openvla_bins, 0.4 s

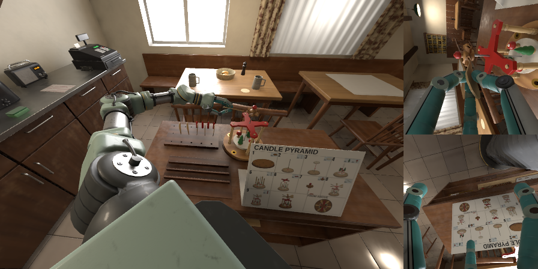R 418 183 207, 0 71 70, -67 -52 53, 142, tips 0 -82 147, 71 41 147, -71 41 147. L 139 -135 675, 96 23 15, -25 96 12, 0, tips 0 10 147, 6 -4 146, -6 -5 146. Base. Head 48 44. Camera 668, 0 -71 -70

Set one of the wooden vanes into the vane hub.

128 128 128 128 128 128 255 128 128 128 128 128 128 128 128 128 136 129 128 128 127 127 0 128 128 128 128 128 128 128 128 128 128 128 128 128 128
